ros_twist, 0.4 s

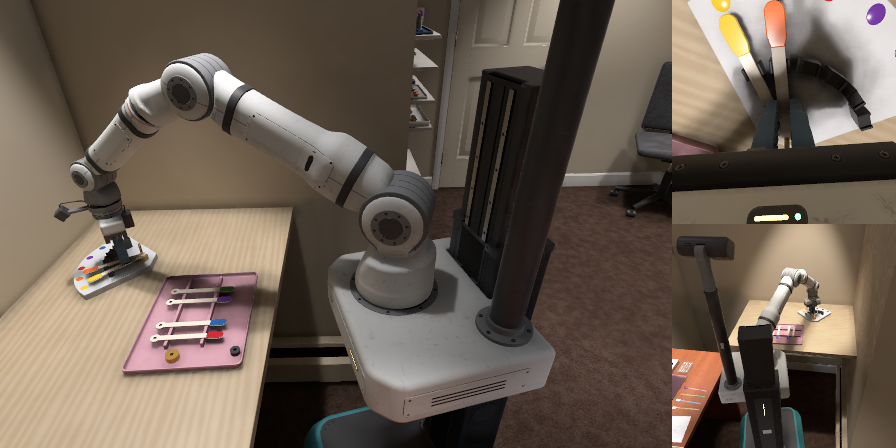R 622 -365 42, 0 1 -100, 30 -95 -1, 11. Base. Camera 303 566 615, -20 -84 -51, -97 24 -2

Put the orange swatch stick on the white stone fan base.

twist: {linear: {x: 0.000, y: 0.001, z: 0.002}, angular: {x: 0.00, y: -0.01, z: 0.00}}
gripper: {position: 0.026}
cmd_vel: {linear: {x: 0.000, y: 0.000}, angular: {z: 0.000}}
